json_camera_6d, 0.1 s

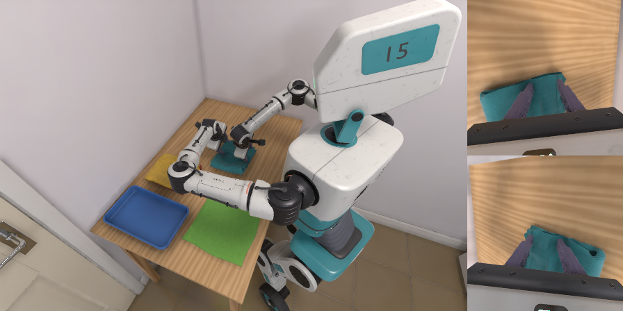R 72 -10 1153, 18 28 94, -33 92 -21, 60. L -49 -48 1191, 19 28 94, 33 -92 20, 60. Base. Camera 1662, -1 -68 -74
{"right": {"position": [0.072, -0.010, 1.153], "rotation": [0.925, 0.274, -0.263, -0.332, 0.920, -0.208], "gripper": 0.060}, "left": {"position": [-0.049, -0.048, 1.191], "rotation": [-0.923, -0.277, 0.268, 0.335, -0.920, 0.202], "gripper": 0.060}, "base": [0.000, 0.000, 0.000]}

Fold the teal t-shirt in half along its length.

{"right": {"position": [0.073, -0.010, 1.156], "rotation": [0.924, 0.274, -0.265, -0.332, 0.921, -0.205], "gripper": 0.060}, "left": {"position": [-0.049, -0.047, 1.194], "rotation": [-0.923, -0.276, 0.267, 0.333, -0.922, 0.200], "gripper": 0.060}, "base": [0.000, 0.000, -0.001]}
